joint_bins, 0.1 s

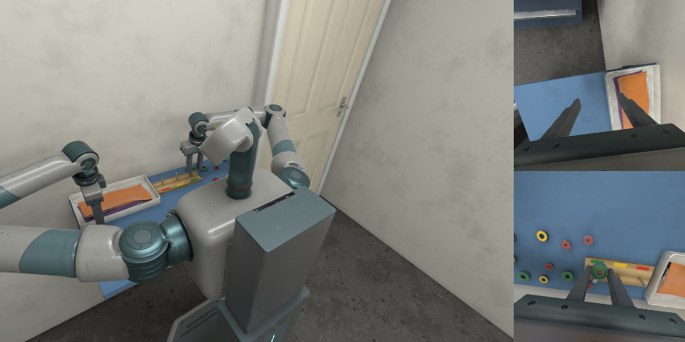R joints 100 37 -94 117 -92 86 -100, 566 -142 888, 17 0 -99, -1 100 0, 38. L joints 96 61 -83 137 91 -94 -14, 461 285 911, 17 0 -99, 99 1 17, 90. Torso joints 580. Base. Camera -339 334 1620, 59 -57 -57, -62 -77 14

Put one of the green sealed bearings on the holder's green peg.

128 128 128 128 128 128 127 66 128 128 128 128 128 128 128 180 128 128 128 128
